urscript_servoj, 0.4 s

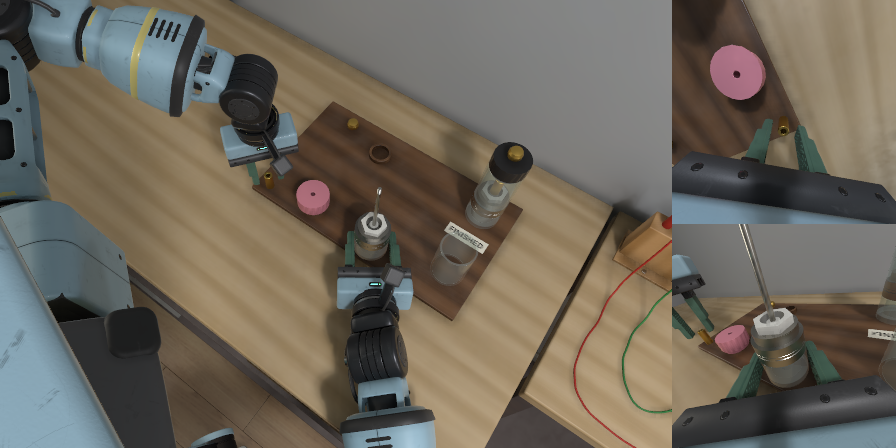R joints 80 -6 -78 78 -151 22 22, 486 296 37, 33 91 -26, 94 -34 0, 57. L joints 32 106 -19 122 97 -70 114, 358 469 51, 0 0 -100, -100 6 0, 32. Torso joints 403. Base. Camera 310 -16 774, 16 43 -89, 94 -33 1
servoj([1.4016, -0.1011, -1.3698, 1.3617, -2.6283, 0.3855, 0.3869]) # right
rq_move(122) # right
servoj([0.5559, 1.8486, -0.3235, 2.1211, 1.6946, -1.2282, 1.9825]) # left
rq_move(181) # left
set_torso([0.403])
set_base([0.000, 0.000, 0.0000])

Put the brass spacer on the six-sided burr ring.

servoj([1.4028, -0.1018, -1.3705, 1.3604, -2.6263, 0.3852, 0.3870]) # right
rq_move(148) # right
servoj([0.5508, 1.8451, -0.3258, 2.1235, 1.6842, -1.2232, 1.9878]) # left
rq_move(255) # left
